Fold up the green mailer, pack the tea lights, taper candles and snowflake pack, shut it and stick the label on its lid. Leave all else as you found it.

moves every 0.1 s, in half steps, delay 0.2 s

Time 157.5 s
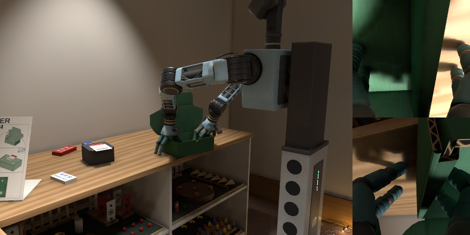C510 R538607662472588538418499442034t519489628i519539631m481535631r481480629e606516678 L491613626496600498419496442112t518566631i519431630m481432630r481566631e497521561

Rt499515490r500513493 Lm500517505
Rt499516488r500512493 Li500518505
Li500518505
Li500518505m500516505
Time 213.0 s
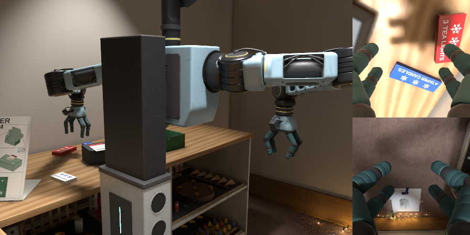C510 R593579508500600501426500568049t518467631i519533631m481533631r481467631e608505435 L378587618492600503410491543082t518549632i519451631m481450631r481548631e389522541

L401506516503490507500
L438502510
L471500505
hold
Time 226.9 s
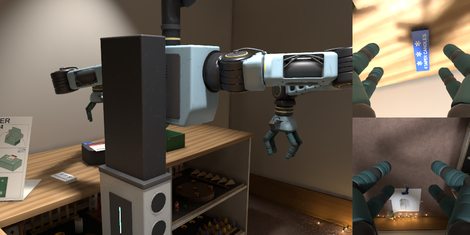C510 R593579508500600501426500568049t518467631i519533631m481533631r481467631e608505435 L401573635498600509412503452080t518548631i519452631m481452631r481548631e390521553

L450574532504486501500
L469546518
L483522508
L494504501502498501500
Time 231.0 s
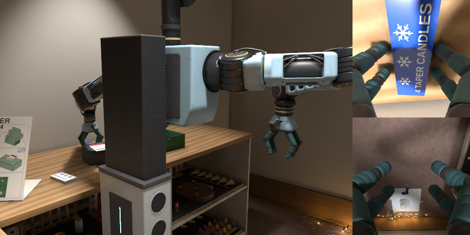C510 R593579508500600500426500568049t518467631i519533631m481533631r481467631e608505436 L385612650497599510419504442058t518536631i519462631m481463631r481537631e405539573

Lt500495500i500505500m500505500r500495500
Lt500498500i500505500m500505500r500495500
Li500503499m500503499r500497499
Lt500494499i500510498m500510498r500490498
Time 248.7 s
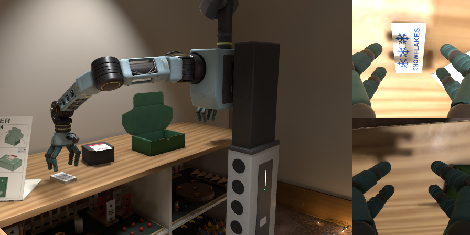C510 R542579669500600500429500430049t518467631i519533631m481533631r481467631e616505680 L389603538497600495442494419073t518544631i519456631m481456631r481544631e445511500

L500534500
L503520499
hold
hold
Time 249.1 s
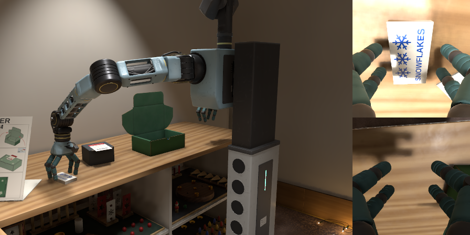C510 R542579669500600500429500430049t518467631i519533631m481533631r481467631e616505680 L388611539496600495442494419073t518544631i519456631m481456631r481544631e443514505

hold
Lt500494500i500505500m500505500r500495500
hold
Lt500494500i500505500r500495500
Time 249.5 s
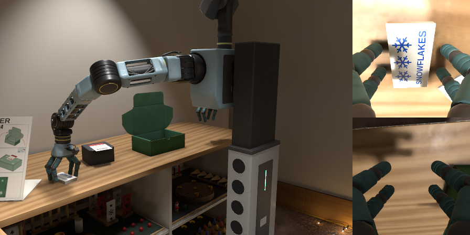C510 R542579669500600500429500430049t518467631i519533631m481533631r481467631e616505680 L388613539496600495442494419073t518544631i519456631m481456631r481544631e443514506

Lt500495500i500505500m500505500r500495500
Lt500495500i500505500m500505500r500495500
Lt500495500i500505500m500505500r500495500
Lt500495500i500505500m500505500r500495500
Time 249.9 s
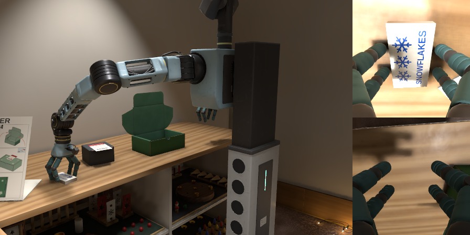C510 R542579669500600500429500430049t518467631i519533631m481533631r481467631e616505680 L388613539496600495442494419060t518537631i519461631m481461631r481539631e443514506

Lt500495500i500505500m500505500r500495500
Lt500501500i500500499m500501500r500495500
Lt500499500i500503500m500503500r500497500
Lt500494500i500510499m500510499r500492499
Lt500489498i500517497m500516497r500486497
Lt500488498i500518497m500518496r500483496
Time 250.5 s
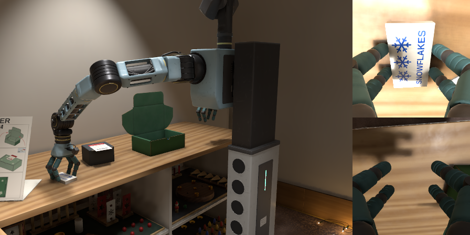C510 R542579669500600500429500430049t518467631i519533631m481533631r481467631e616505680 L388613539496600495442494419051t518533631i519465631m481466631r481533631e443514505

hold
L500492500
L500482500
L503468499
L508450503500502500500
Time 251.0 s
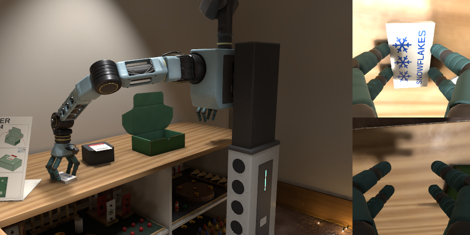C510 R542579669500600500429500430049t518467631i519533631m481533631r481467631e616505680 L388612539496600495442494419049t518532631i519467631m481467631r481532631e443514505

L516436508500506500500
L530430520500514500500
L549430535500524500500
L570438553500538500500
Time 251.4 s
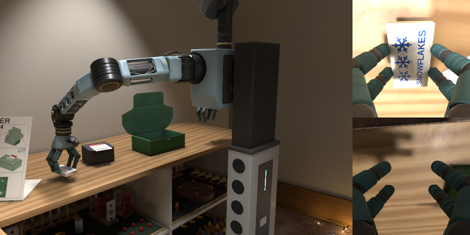C510 R542579669500600500429500430049t518467631i519533631m481533631r481467631e616505680 L389605539496600495441494420049t518532631i519467631m481467631r481532631e444512501

L590448571498548499500
L600460585498556499500
L605466595499558497500
L606470601501558498500
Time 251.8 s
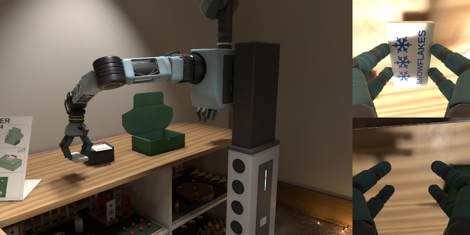C510 R542579669500600500429500430049t518467631i519533631m481533631r481467631e616505680 L399594548494600496426493433049t518532631i519467631m481467631r481532631e448510495

L605476605501556498500
Re501500498 L601480608501556498500e469488558
L600482609499554497500e462486576
L597484612499554497500e463482588
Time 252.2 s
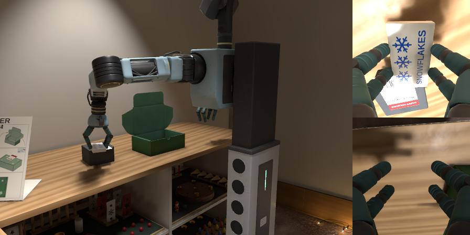C510 R542579669500600500429500430049t518467631i519533631m481533631r481467631e616505680 L419588567493600498406493466049t518532631i519467631m481467631r481532631e446510498

L595488613501552498500e464484601
L594490615501552498500
L593494617501550498500
L590496617501550498500
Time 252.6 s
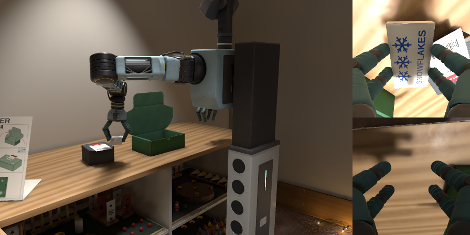C510 R542579669500600500429500430049t518467631i519533631m481533631r481467631e616505680 L435586587493600499400493497049t518532631i519467631m481467631r481532631e440507513

L589498619501548498500
L589502619501548498500e508498637
L588504620501548498500
L585506621503548499500
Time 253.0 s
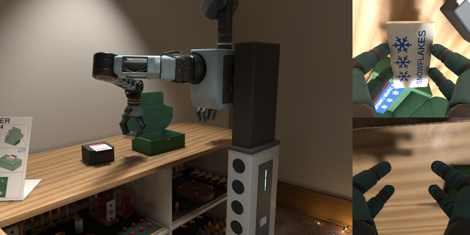C510 R542579669500600500429500430049t518467631i519533631m481533631r481467631e616505680 L450585608494600501404494527049t518532631i519467631m481467631r481532631e436506534

L585508621503548499500
L583510617503546499500
L578510611503544499500e558518612
L568510597503538499500e559516596
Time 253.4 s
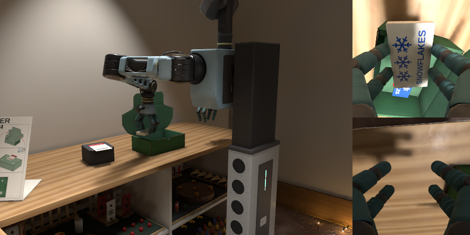C510 R542579669500600500429500430049t518467631i519533631m481533631r481467631e616505680 L464586630494600502416494553049t518532631i519467631m481467631r481532631e440507558

L555508580503530499500
L535506549503518499500
L517504521503510499500
hold
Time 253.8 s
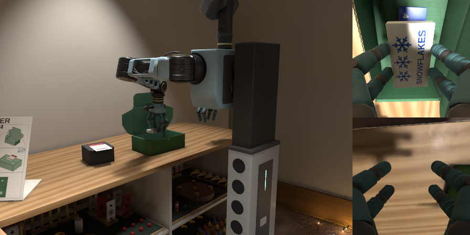C510 R542579669500600500429500430049t518467631i519533631m481533631r481467631e616505680 L476588647495600503429494570049t518532631i519467631m481467631r481532631e450510575

hold
hold
hold
hold
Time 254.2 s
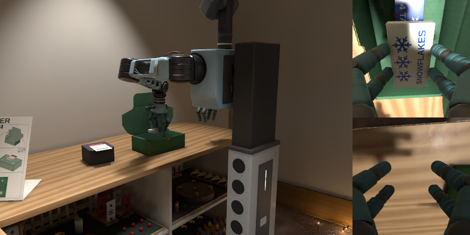C510 R542579669500600500429500430049t518467631i519533631m481533631r481467631e616505680 L477588648495600504431494572049t518532631i519467631m481467631r481532631e452511578

hold
L498498496
hold
hold
hold
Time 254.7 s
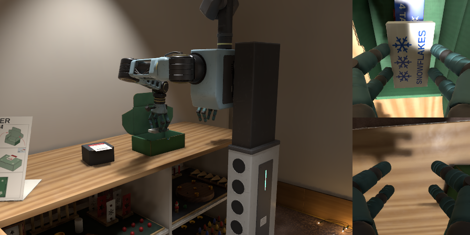C510 R542579669499600500429500430049t518467631i519533631m481533631r481467631e616505680 L477588648495600505431494572049t518532631i519467631m481467631r481532631e452511578

L501514498
L501528498500498500500
L501544498
L501552498
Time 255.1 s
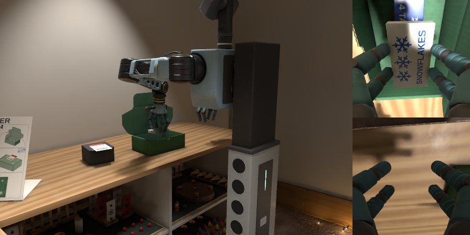C510 R542579669499600500429500430049t518467631i519533631m481533631r481467631e616505680 L477589648495600505431493572049t518532631i519467631m481467631r481532631e452511577

L501552498
L499548497
L499538497
L499528497
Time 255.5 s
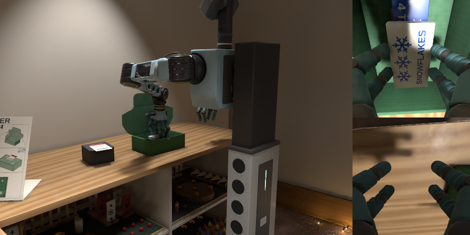C510 R542579669499600500429500430049t518467631i519533631m481533631r481467631e616505680 L477598649495600504430494571049t518532631i519467631m481467631r481532631e453516579

hold
L501506496
hold
hold
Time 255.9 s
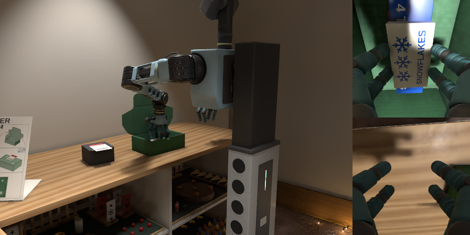C510 R542579669499600500429500430049t518467631i519533631m481533631r481467631e616505680 L476603649495600504430494571049t518532631i519467631m481467631r481532631e454519579

L501500498
R498498499502498501500t500498500i500502500m500502500r500498500 Lt500492498i500512498m500512498r500488498
R488496504502490508500 L501496498t500497500i500504500m500504500r500496500
R475492512503480514500r500498500 L499490497t500501500i500499500m500499500r500501500
R462486525505470522500 L499478497t500503500i500497500m500497500r500503500e497484501
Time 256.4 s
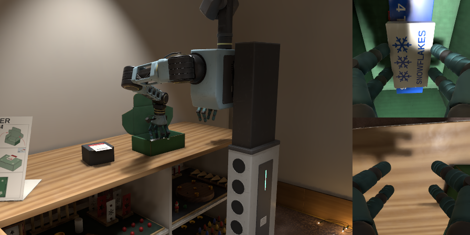C510 R542579669499600500429500430050t518467631i519533631m481533631r481467631e616505680 L477603648495600504430493571049t518532631i519467631m481467631r481532631e454519579

R452482533506462530500 L499466497t500505500i500495500m500495500r500505500
R446480539507458536500 L499446494t500515500i500486500m500486500r500514500
R442480541509454537500 L497426491t500512500i500489500m500489500r500512500
R440478544509452537500 L488410478501498498500i500493500r500508500
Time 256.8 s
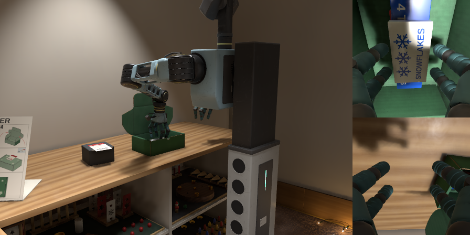C510 R536578673488599501441493419053t518465631i519535631m481534631r481466631e617505680 L477600648495600505430494571055t518535631i519464631m481464631r481535631e454517579

R439476546508452539500 L479400462502496497500
R440478544508452539500 L465396441504494493500e451442429
R443478544508452539500 L451396425506492492500
R444478542510452540500 L436398415509488489500
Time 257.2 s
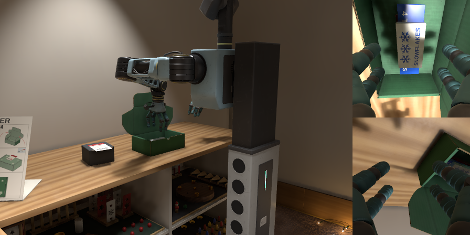C510 R525574681466594498469487406053t518465631i519535631m481534631r481465631e619506679 L475586646496600505430493571077t518547631i519454631m481454631r481546631e449510574

R445480540510454540500 L424402416510486488500
R446480539510454540500 L409412431513482484500
R448484535508454539500 L393424451515480481500
R451486530506454538500 L383444478519476479500
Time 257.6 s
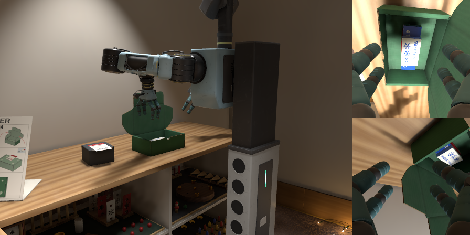C510 R513570689445583487505488401053t518465631i519535631m481534631r481465631e617506680 L463566631502599512424493565077t518547631i519453631m481453631r481546631e440501555

R455488525507456536500 L377460501520476480500e494508448
R462492518508462532500e463520512 L388476517519476482500e498506477
R471494512507470526500e467516510 L408486523515480484500e499510497
R484496506505480518500 L443492517511488491500
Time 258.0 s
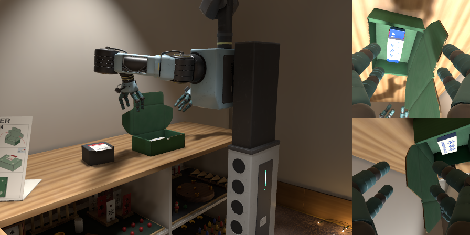C510 R504568694434570473534495406053t518465631i519535631m481534631r481465631e611509682 L443556628511596524415497553077t518547631i519453631m481453631r481546631e437501538

R494496501 L474496507
L494498501503498499500
hold
hold
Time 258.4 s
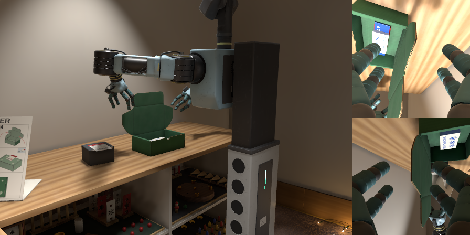C510 R501567695431564466545501411053t518465631i519535631m481534631r481465631e607512683 L433555631515594531412499547077t518547631i519453631m481453631r481546631e436502538

R492510490t500505500i500495500m500495500r500505500 L503516502t500494500i500504500m500504500r500496500
R480520482498502499500e483516503 L507534504
R470530473t500505500i500495500m500495500r500505500 L511550509t500494500i500504500m500504500r500496500
R464534467t500504500i500495500m500495500r500505500 L512556510500502500500t500495500i500504500m500505500r500496500
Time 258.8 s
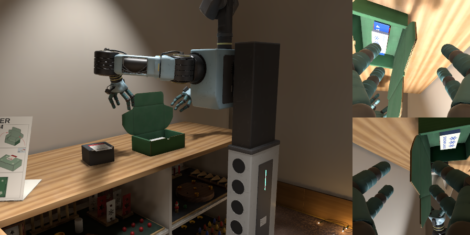C510 R500568694431564467545502411049t518468631i519533631m481533631r481467631e607512683 L434556631515594531412499547073t518544631i519455631m481455631r481545631e436503538

R466534468t500504500i500495500m500495500r500505500 L512552510t500495500i500504500m500505500r500496500
R471530471t500504500i500495500m500495500r500505500 L512544508t500495500i500504500m500505500r500496500
R480522480t500504500i500495500m500495500r500505500 L509528504t500495500i500505500m500505500r500496500
R487514484t500504500i500495500m500495500r500505500 L506516502t500495500i500505500m500505500r500496500
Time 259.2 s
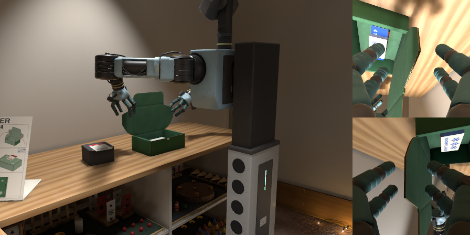C510 R494574689431564467544501410038t518473631i519527631m481527631r481473631e603515684 L436566633516594531412499547062t518537631i519459631m481460631r481541631e436507540

Rt500504500i500495500m500495500r500505500 L506506499t500495500i500505500m500505500r500495500
Rt500504500i500495500m500495500r500505500 Lt500495500i500505500m500505500r500495500
R501500496t500504500i500495500m500495500r500505500 Lt500495500i500505500m500505500r500495500
Rt500504500i500495500m500495500r500505500 L502500497t500495500i500505500m500505500r500495500
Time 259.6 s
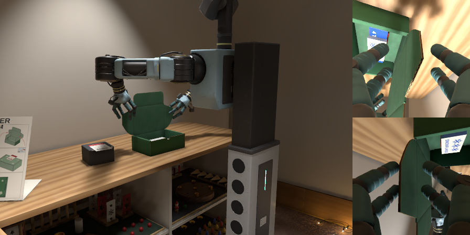C510 R492576687431564467544501410027t518478631i519521631m481521631r481479631e600517684 L437569634516594531412499547050t518531631i519465631m481465631r481536631e436508541

R503500495t500504500i500495500m500495500r500505500 L503500495t500495500i500505500m500505500r500495500
Rt500504500i500495500m500495500r500505500 Lt500495500i500505500m500505500r500494500
R503498495t500499500i500495500m500495500r500505500 Lt500495500i500506500m500506500r500494500
Ri500495500m500495500r500505500 L504498498t500495500i500506500m500506500r500494500
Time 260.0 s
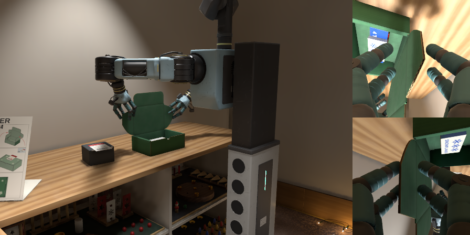C510 R492577687431564467544501410017t518482631i519516631m481516631r481484631e600517684 L437569634516594531412499547039t518525631i519470631m481471631r481530631e436508541

R502498497i500495500m500495500r500505500 L505498496t500495500i500506500m500506500r500494500
R502498497i500495500m500495500r500505500 Lt500495500i500506500m500506500r500494500
Ri500495500m500495500r500505500 Lt500495500i500506500m500506500r500494500
R503498495i500495500m500495500r500505500 L502500497t500501500i500506500m500506500r500494500e499494504
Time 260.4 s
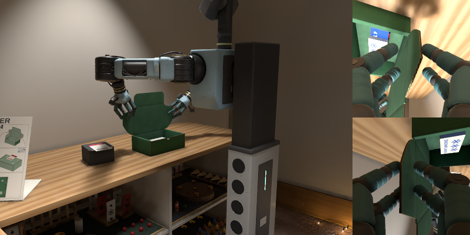C510 R492577686431564467544501410013t518481631i519510631m481510631r481490631e600517684 L437569634516594531412499547026t518519631i519477631m481477631r481523631e436508541

Rt500503499i500496498m500496498r500505498 L503500495t500502500i500506500m500506500r500494500
Rt500509497i500489494m500487493r500514493 Li500506500m500506500r500494500
R502500497t500514495i500482489m500479488r500522487 L504498498i500506500m500506500r500494500
R502498497t500513495i500483489m500477486r500523486 L504498498i500506500m500506500r500494500
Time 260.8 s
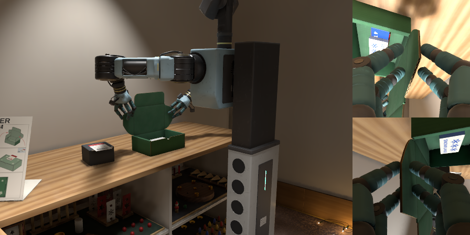C510 R493576686431564467544501410006t518483630i519504630m481508631r481492632e601516684 L438569633516594531412499547019t518519631i519484631m481484631r481516632e436507540

R503498495i500486491 Li500506500m500506500r500494500
R503498495500502500500t500510496 L503498495500498500500i500506500m500506500r500494500
R504498493500508500500 L506498494500492500500i500506500m500506500r500494500
R505498489502516501500 L510498492502484501500t500496499i500505497m500506497r500494497
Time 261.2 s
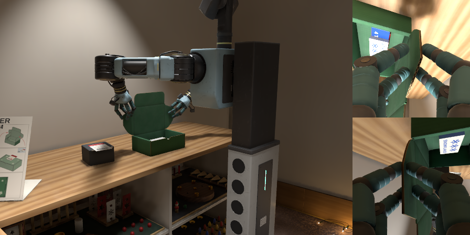C510 R493577686431564467544501410000t518486629i519500628m481507630r481493631e601516684 L438569633516594531412499547014t518520631i519490631m481490631r481511632e436507540

R507500483502530501500 L515500491502470501500t500489497i500513493m500514492r500485492
R508500477503540502500 L521500490503460502500t500484494i500519488m500522486r500477486
R507500476502542504500 L523500491504458501500t500486494i500517489m500524485r500477486
R507502476502538504500 L522500493504462501500i500513492
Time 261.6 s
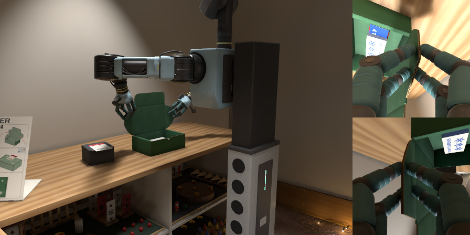C510 R493577685428564473536502407000t518486629i519500628m481506630r481493631e604515684 L439569632512594532408498539003t518517631i519498629m481493631r481508631e436507538

R503502473499532504500 L519500493504464501500t500489495m500523486
R503502471498530503500 L519500496503464499500m500522487e500490500
R501504465499538504500 L525502495504456501500
R501506465503552507500 L531502497508448503500
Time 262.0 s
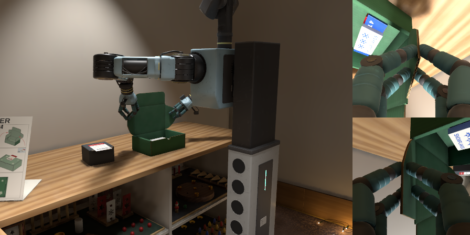C510 R495577681422563494510503401000t518486629i519500627m481506630r481492631e606508683 L442570631502593537401497513000t518515630i519501627m481493631r481507631e436506535

R498506467505564511500i500487492m500481489r500523487e496576492 L537502495509440504500
R492504468506568513500 L537504498511436502500
R489504466505568515500 L538506501513434502500
R487506465503568517500 L537508503515434503500
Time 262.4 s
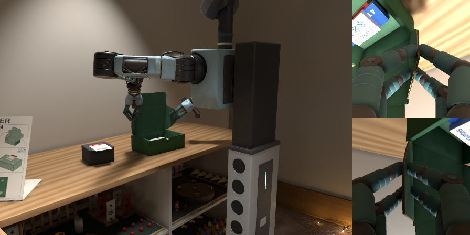C510 R496578676422560519479504402000t518487629i519500627m481505629r481492630e610519682 L447570630488591539402495481000t518514629i519501627m481494630r481507631e436505535

R487510465504564519500 L538508504518436502500
R490512465505558522500 L537510503521440504500e506512549
R493516467508544527500 L535514497523450508500
R499520468512530532500 L534520492526462515500
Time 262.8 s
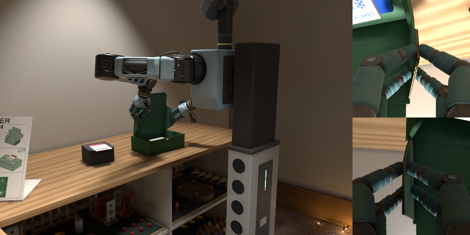C510 R494579672431552550443502418000t518487629i519500627m481505630r481492631e599531681 L452571630471587539418498443000t518514629i519501627m481495630r481508631e436507540

R508526474519512537500 L534526484532476521500
R513532477525496538500 L533532479535488528500
R516536479531486537500 L530536477535496530500
R517538482532482535500i500486492r500525486 L528538475532500531500
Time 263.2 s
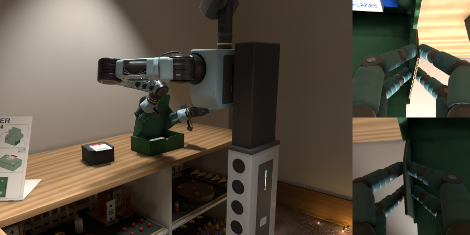C510 R494581668433538564430496429000t518487629i519501627m481505630r481492631e591542676 L457574629456579543432501427000t518514629i519501627m481495630r481508631e437511546

R513534484528480530500 L526534479529502529500
R512532489524482525500 L521532483525502524500t500491497i500514491
R510522492518488517500t500507498i500483490r500523487e496510495 L515520488518502517500
Le505510511
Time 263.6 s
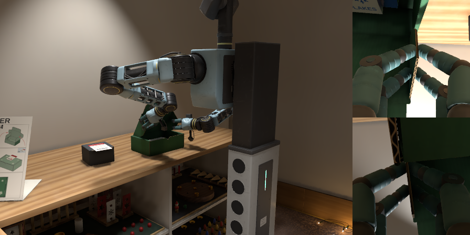C510 R497587665421509560439494421000t518488628i519502628m481505630r481492631e594547673 L461581625441558557433504426000t518513629i519500628m481495630r481508631e439519549

hold
hold
hold
L502498497t500493497i500513492m500517490r500479489
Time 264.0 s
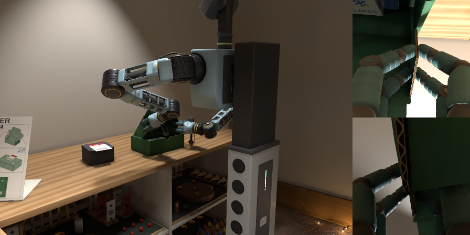C510 R497588664418501558442495418000t518488629i519502628m481505630r481491631e594548672 L463583624439552560432505427000t519513629i519500628m481495630r481509631e440523550

L503496495t500497499i500506497m500507496r500491496
Ri500482489 L506494494499500502500t500501500i500499500m500499500r500501500
L510492492498498503500t500503500i500497500m500497500r500503500
L516488487497494505500t500505500i500496500m500496500r500504500
L522482481494490506500t500516501i500478502m500480500r500518499
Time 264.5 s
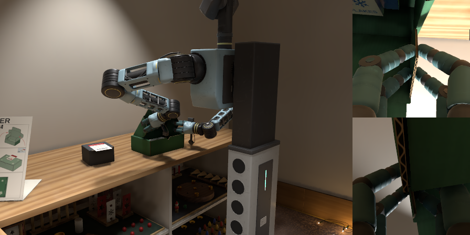C510 R497588664418501558442494418000t518489629i519502629m481505630r481492631e594548672 L463582624439552560432505427000t519514629i519498628m481494630r481510631e440523550

L537472477491490506500t500519501i500472502m500475500r500523499
L551464476487494506500t500512501i500476502m500479500r500518499
L571450480482506502500r500509500
L584438486477518502500m500495500
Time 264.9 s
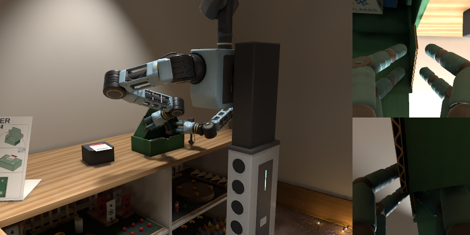C510 R497588664418501557443495418000t518489629i519502629m481505630r481492631e594548672 L466579621435552555436501424031t519529630i519481630m481479631r481524631e441524554

L589424496472532498500i500497500e514468548
Rt500506497i500481488r500524486 L584416507466542497500e510454540
L567410518463550495500e498438518
L547412526460554495500
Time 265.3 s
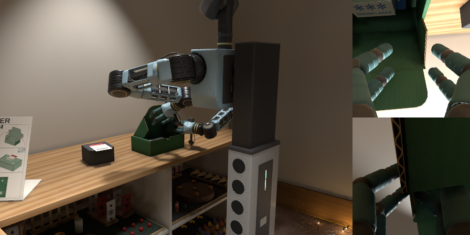C510 R497588664418501558443495418000t518489629i519502629m481505630r481492631e594548672 L478571618437557553431492428048t519533631i519469631m481468631r481533631e444523562

L525418535458556494500
L506426542459558492500
L491436547461558491500
L480446549461558491500
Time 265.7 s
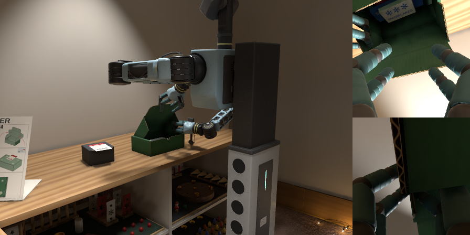C510 R497588664418501558442495418000t518488628i519502628m481505630r481492631e594549672 L489557622455571554413480454049t519533631i519468631m481467631r481533631e443512563

L473458552461558491500
L468468553461558491500
L466480552461556494500
L467492550461556494500
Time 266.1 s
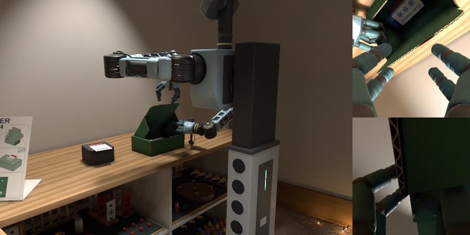C510 R497588664418501558442495418000t518488628i519502628m481505630r481492631e594549672 L487546631479588544402479497049t519533631i519467631m481467631r481533631e441505558

L470504550461556494500
L474516547461558494500
L479528543461556494500
Rt500506498i500480487m500481489 L485536538463552495500
